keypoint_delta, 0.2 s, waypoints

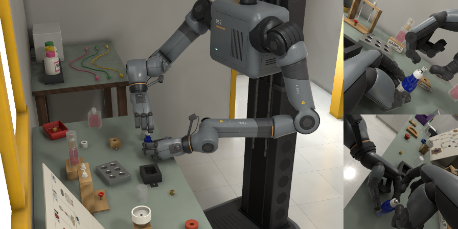R -101 791 1529, 0 100 2, 16 2 -99, 12, tips 17 26 108, 26 66 109, 6 44 73, -13 40 65. L -93 849 1524, -67 33 67, 71 1 71, 19, tips 16 -25 123, 25 -61 125, 6 -60 124, -14 -43 56. Base. Camera 884, -1 43 90, 100 1 0

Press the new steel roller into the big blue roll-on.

R502487502500500505501500496t500500500i500500500m500500501r500500502 L500503500490500489512500511t507455479i498528486m500520490r500500500 B500500500
